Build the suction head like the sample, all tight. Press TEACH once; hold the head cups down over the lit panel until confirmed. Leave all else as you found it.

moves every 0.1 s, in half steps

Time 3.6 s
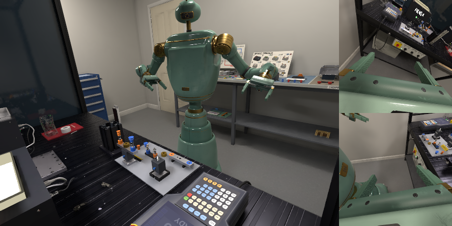C519 R479561546557552436431487429110e446562647 L605566482436548440425477562110e637550586

hold
R500494500e487484505 L500494500e507488502
R500480500e465454510 L500480500e518466504
R501462502e455428512 L501464502e527444505
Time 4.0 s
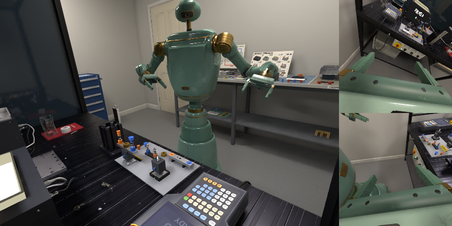C519 R479558546557552436431487429110e443558648 L605563481436548440425477562110e639547586

R501448502498500501500e455416510 L501450502e531434504
R500444500e460418506 L501444502e528434501
R500450500e469426502 L500448500e523440500
R500458500e480436503 L500460500e517448500
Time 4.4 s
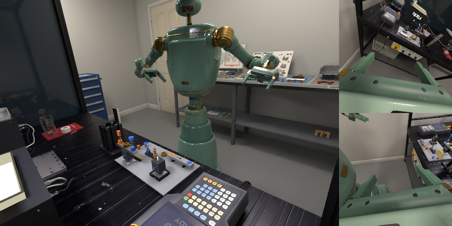C519 R479548546556552436431487429110e435541649 L605554482436548440425477562110e645534587

R500460500e484438502 L499462498e515450499
R500460500e482434502 L500460500e515446501
R500466500e484434503 L500466500e515446499
R500482500e486448503 L500480500e511458500
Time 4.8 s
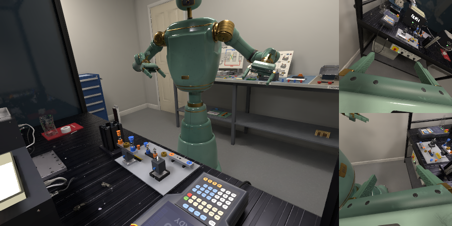C519 R479540546556552436431487429110e431528650 L605546482436548440425477562110e648523586

Re490472501 L500494500e506480500
R500500500502500499500 Le503494501
hold
hold
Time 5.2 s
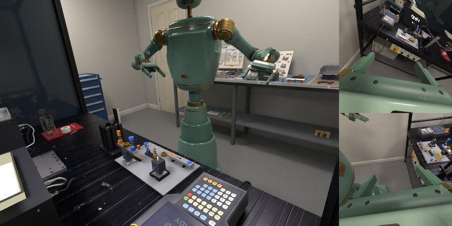C519 R479540546556552436431488429110e430524650 L604545482436548440425476562110e649520586

hold
L500498500
L496496499502498506500
L489490498506496517500e503500497
L480484497511492526500e506496494
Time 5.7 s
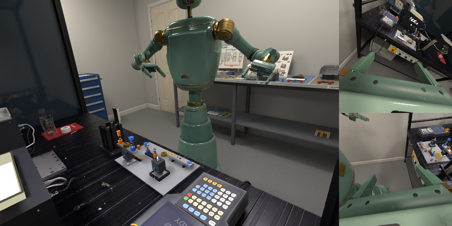C519 R479540546556552436431488429110e430524650 L603544481433545440426469559110e649521586

L475480494516488534500e506496494
L468474494522486545500e506496492
L466470493528484556500e507496489
L467466491535482564500e509494488
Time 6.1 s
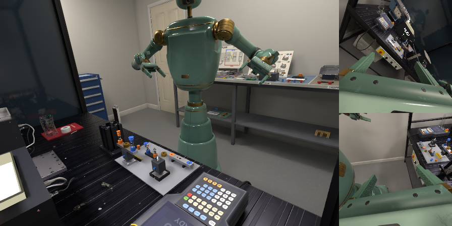C519 R479540546556552436431487429110e430524650 L596539480427531440437435543110e651520584

L467466486542480572500e508496487
L471466485551478579500e508494487
L476468481560476585500e509494484
L484474478568474590500e511492483
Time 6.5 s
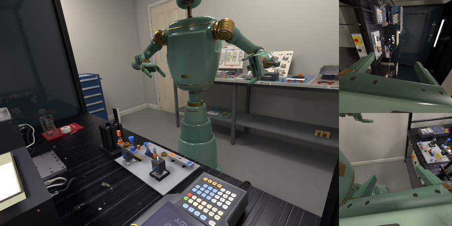C519 R479540546556552436431487429110e430524650 L591533477424514437475404508110e653518581

L491484475576474596500e511492483
L497498473583472598500e510492481
L501514472590472600500e510492481
L506534475597470601500
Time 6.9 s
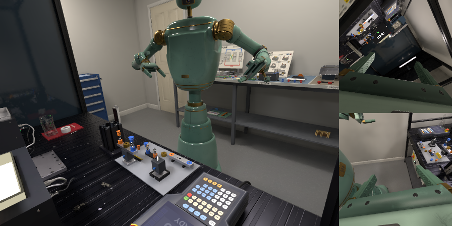C519 R479540546556552436431487429110e430524650 L590533470433505426552432448110e655516577

L508552480604468601500
L507570489607466598500
L504586501610462595500
L501598515612460590500
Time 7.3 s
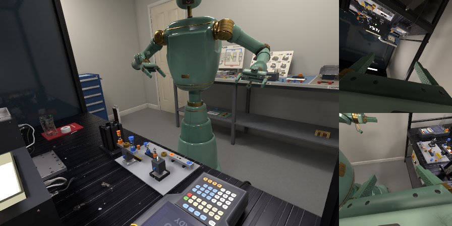C519 R479540546556552436431487429110e430524650 L591549469444523420582529451110e657514573

L496604531612456583500
L493606547610454576500
L489604563609454568500
L487598577605454558500e512482474
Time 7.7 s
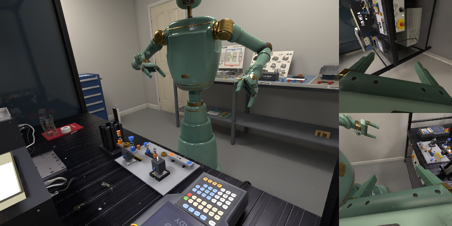C519 R479540546556552436431487429110e430524650 L590571480448554434555580523110e659513569

L484588586602454549500
L483576591598454542500
L482562593590458534500
L484548593583462526500
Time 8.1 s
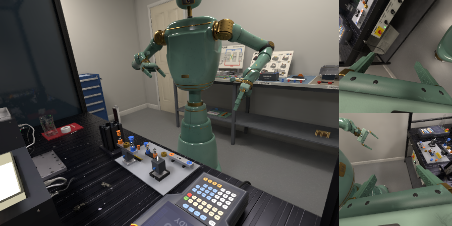C519 R479540546556552436431487429110e430524650 L587585496446574459521558579110e660511565

L486536586574466518500
L489526576564470513500
L491516565553476511500
L493510551541482507500
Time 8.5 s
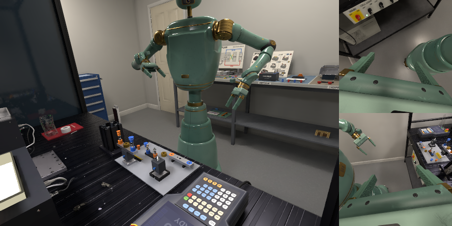C519 R479540546556552436431487429110e430524650 L584591514444582487494512599110e661509563

L494506538529488505500
L495504523520492502500
hold
L499500503
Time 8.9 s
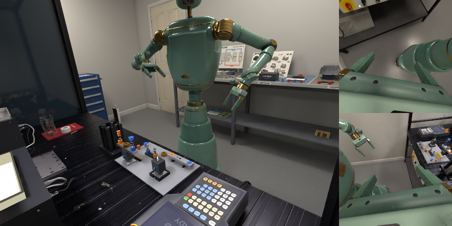C519 R479540546556552436431487429110e430524650 L583592518443582494489500599110e661508561

hold
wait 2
B501502497
B502507490
B504514481
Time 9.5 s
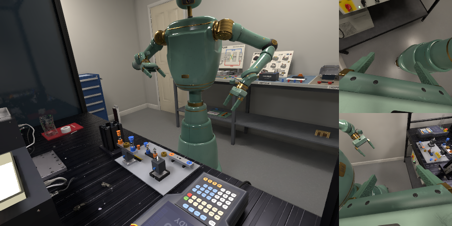C519 R479540546556552435430487430110e431524650 L583592517443582494491500600110e662508559

L503500497501500502500 B507521472
B510527463
B512533455
L500500500 B514538447
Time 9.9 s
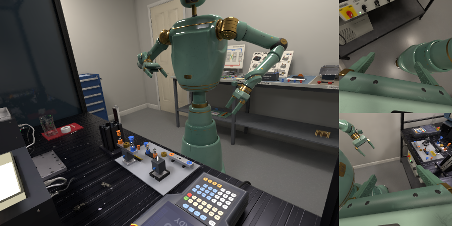C519 R481540544549552430423487437110e444524652 L581592504442582500501500600110e664508538

B516544440
B519548433
B521552427
B522556423
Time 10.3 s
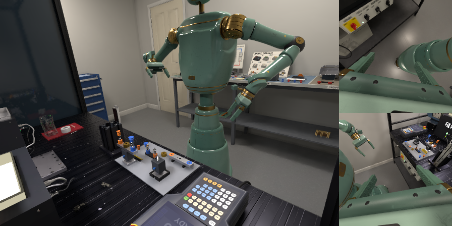C519 R483540538533552421412487455110e467524653 L573592478444582513522500597110e661508499

B523559419
B524560417
B524561415
B525562414
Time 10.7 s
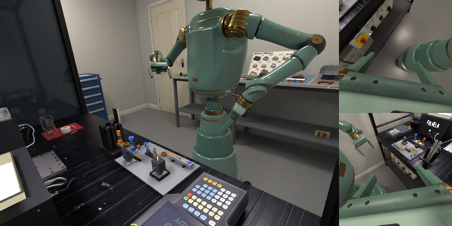C519 R485540532513552416403487478110e496524647 L557592452449582526545500589110e648508451

B525562414
B524560416
B523558418
B523556422
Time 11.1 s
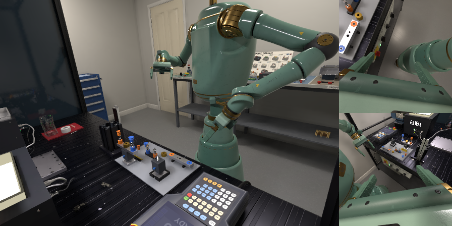C519 R485540525492552415401487502110e523524634 L535592430456582538565500576110e623508407

B521553426
B519550432
B517545438
B515540445
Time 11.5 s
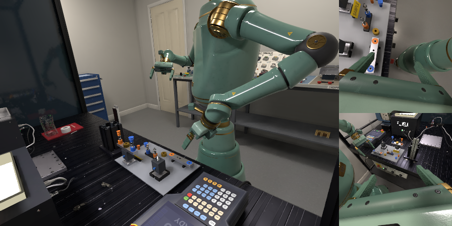C519 R483540520476553418403487521110e543524619 L515592417464582545579500562110e595508377

B513535452
B510529461
B508522470
B505516479
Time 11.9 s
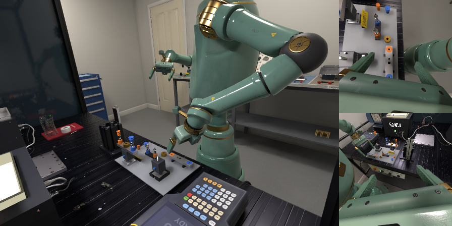C519 R481540517467553421406487531110e553524608 L502592412470582549585500553110e576508361

B503509487
hold
hold
hold
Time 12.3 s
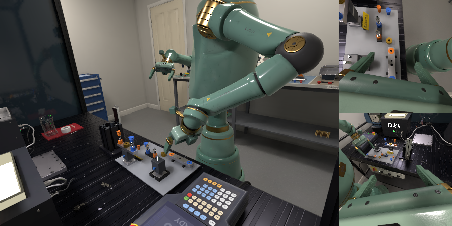C519 R481540518466552422406487532110e554524606 L501592412470582549586500552110e572508359

hold
hold
L505514490500484500460
L508530480500470500460
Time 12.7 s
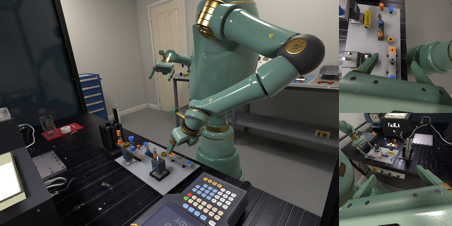C519 R481540517466552422406488532110e554524606 L501594410467582547581500558074e574508360

L510540480500468500460
L507544485498474501476
L503544490498484501500
L501538497
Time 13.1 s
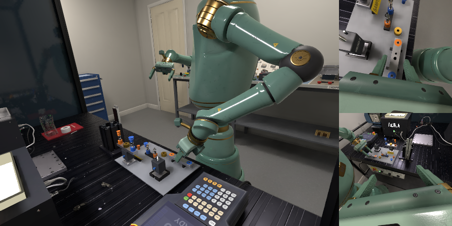C519 R481540517466552422406487532110e554524606 L502603407460582541571500570046e581515368

L499522498500498500500
L502508499
L500500500
L500500500500500500460
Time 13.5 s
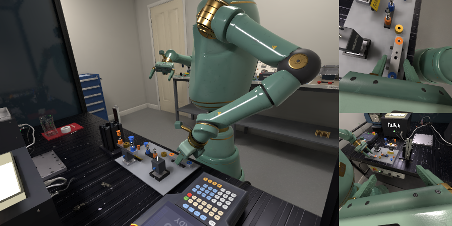C519 R481540517466552422406487532110e554524606 L502605407460582541571500570046e581517369

L500500500500500500460
L500498500500500500462
hold
hold
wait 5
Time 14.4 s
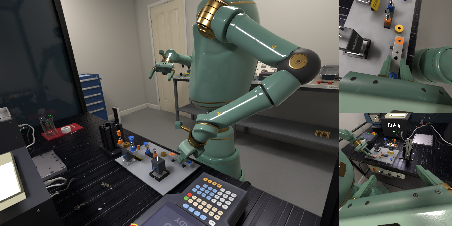C519 R481540517466552422406487532110e554524606 L502605407460582541571500570023e581517369

L498486501
L497474499
L490460491
L478450480
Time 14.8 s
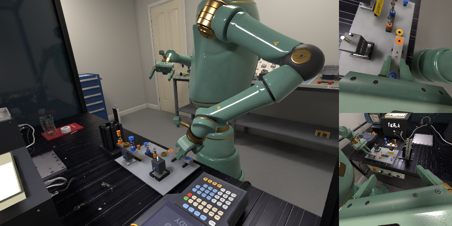C519 R482540517466552422406487532110e554524606 L501598406460582541571500570024e581514368

L456438465e486482479
L438432450e486500490
L429432443e478512493
L431442442e464504481
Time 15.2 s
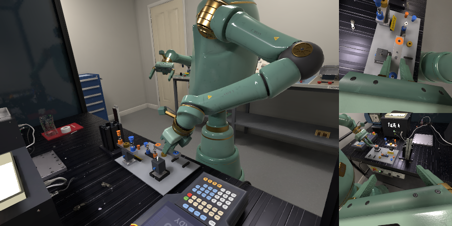C519 R481540517466552422406488532110e554524606 L488585396460582541571500570023e577512364

L445470454e461502480
L464496470
L485504486
L496502495
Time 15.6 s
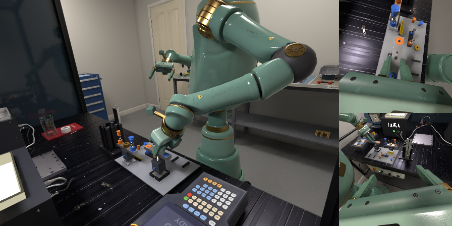C519 R481540517466552422406488532110e554524606 L482584390460582541571500570023e571513361

hold
hold
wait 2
L501504502
L503512501
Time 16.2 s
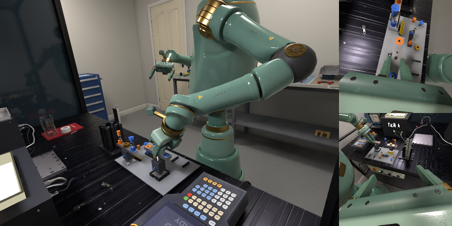C519 R481540517466552422406487532110e554524606 L482584390460582541571500570023e571513361

L502514499
L502514499
L500514500
L500518500
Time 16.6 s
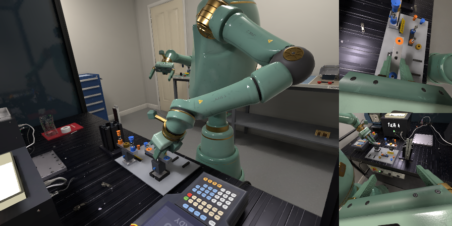C519 R481540517466552422406487532110e554524606 L482587390460582541571500570023e571515362

L500518500
L500516500
L500510500
hold
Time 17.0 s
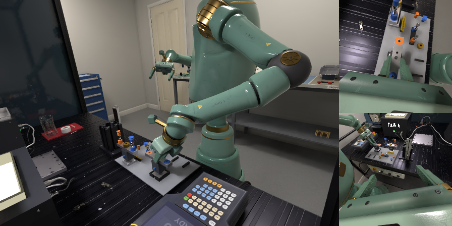C519 R481540517466552422406487532110e554524606 L482591390460582541571500570023e570517363

hold
L502500499499500498519
hold
hold
L500500500
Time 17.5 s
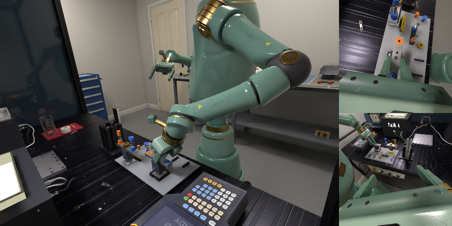C519 R481540517466552422406488532110e554524606 L482591390460582541571500570023e570517363

hold
hold
L500498500
L500488500
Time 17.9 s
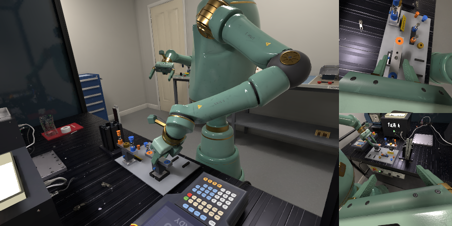C519 R481540517466552422406488532110e554524606 L482591390460582541571500570042e570517362

L501476502498502501500
L501470515488514502500
L501472534477530502497
L502478559465546502500e461492480
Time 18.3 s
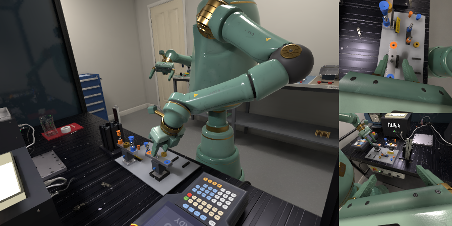C519 R482540517466552422406487532110e554524606 L482585395465586536580508559039e569513360

L503486580458560500500e434502477
L502494590456566496500e405512476
L502504590458570494500e386526489
L504524583459572491500e389552516
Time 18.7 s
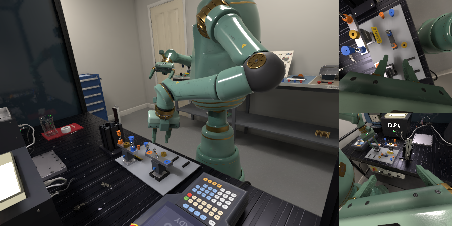C519 R481540517466553422406487532110e554524606 L483585413480596520598518510039e551516356

L505542575464572487497e405576544
L506562553469572485500
L507574531473568484500
L507566513480552486500
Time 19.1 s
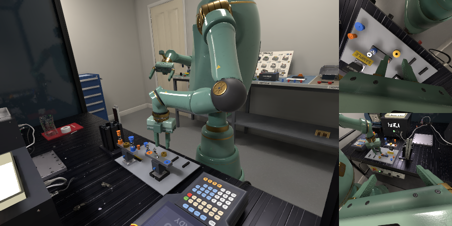C519 R481540517466553422406488532110e554524606 L484599423496600503591505459036e535531367

L503546503490536489500
L504524499495518493500
hold
hold
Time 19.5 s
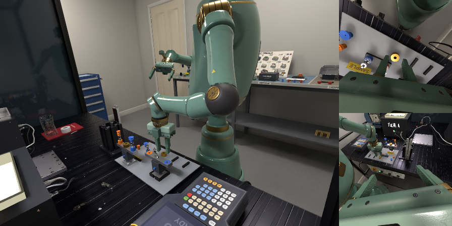C519 R481540517466552422406487532110e554524606 L484603422500600500586500449036e532534370

hold
L501510502
L499520503
L501522502
L500518500
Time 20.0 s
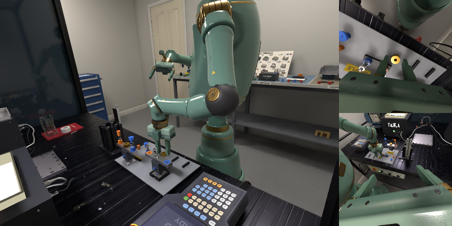C519 R481540517466552422406488532110e554524606 L484606423500600500586500449036e533535372

hold
hold
L500500500
L499500498500500500464
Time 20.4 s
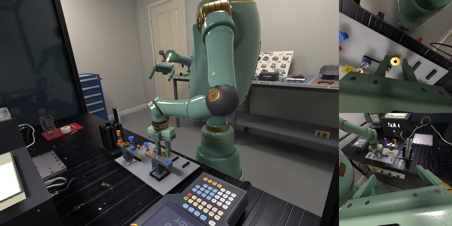C519 R481540517466552422406487532110e554524606 L484608423500600500586500449036e533536372

hold
hold
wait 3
L501488502
L500476500
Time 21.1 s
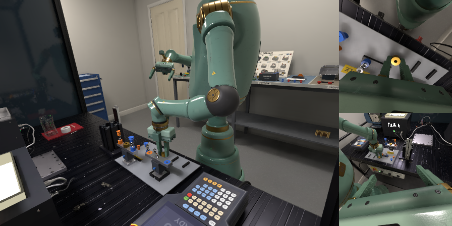C519 R481540517466552422406488532110e554524606 L484607423500600500586500449023e533536372

L499456498500492500500
L501440496500482500500
L499420479500470500500
L495410457500464500500
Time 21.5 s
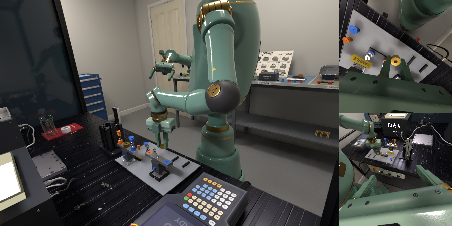C519 R481540517466552422406488532110e554524606 L484597422500600500590500457023e532531367

L492422424499460498500
L491442401499458498500e510406433
L489460391500460500500e518400438
L489474396500464500500e517406452
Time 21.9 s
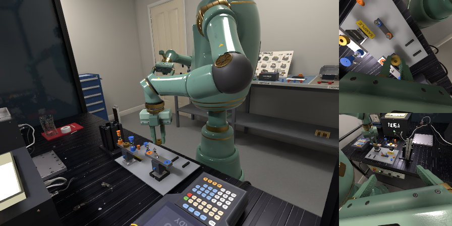C519 R481540517466552422406488532110e554524606 L482582403500600501599500488023e534512354

L492492422498472501500e512436473
L495506451498480501500
L498510477
L499504492
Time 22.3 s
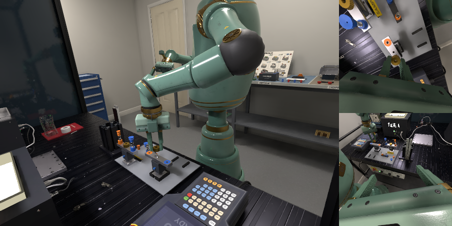C519 R481540517466552422406487532110e555524606 L481582391500600500600500503023e536504350

hold
hold
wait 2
L502510499
L504520501
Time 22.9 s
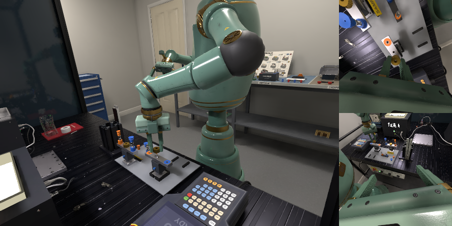C519 R481540517466552422406487532110e554524606 L481583391500600500600500503023e536504350

L504522501
L500516500
L500514500
L500512500500508500500
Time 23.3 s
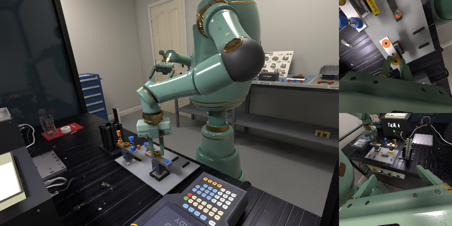C519 R481540517466552422406487532110e554524606 L481587391500600500600500503023e537508352

L499506498500548500500
L502504499500594500500e492492496
L502502499500620500500
L504502499499626498500
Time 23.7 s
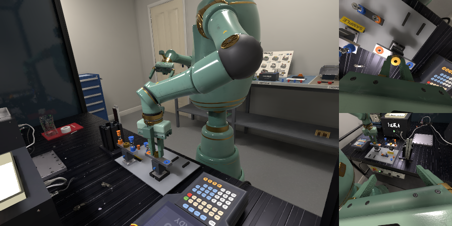C519 R481540517466552422406488532110e554524606 L481587391499600500580500440023e536506351

L504502499499626498500e490488497
L504502499499624498500
L504502499499624498500
L503502497499626498500
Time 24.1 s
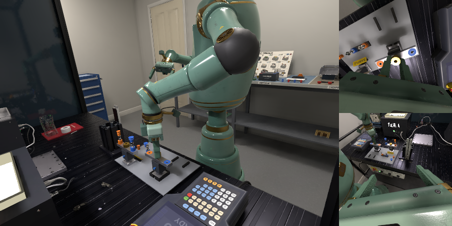C519 R481540518466552422406488532110e554524606 L481587391499600500504500400023e533503350

L503502497499626498500e493492498
L505502496497624499500
L502502495497624499500
L502502495497626499500
